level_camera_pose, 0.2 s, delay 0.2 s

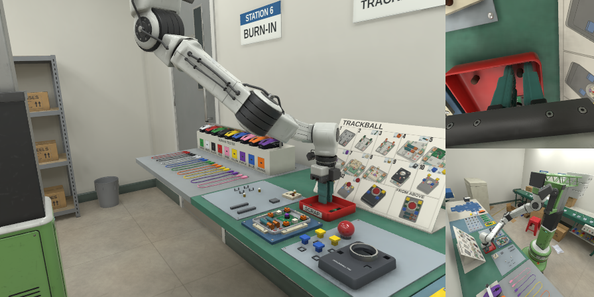R 330 422 1031, 0 100 0, 87 0 50, 16. Base. Camera 440, -1 22 98, 100 5 0
R582606508500600500587500550016 B500500500

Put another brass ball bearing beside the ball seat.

R581598509500600500587500550016
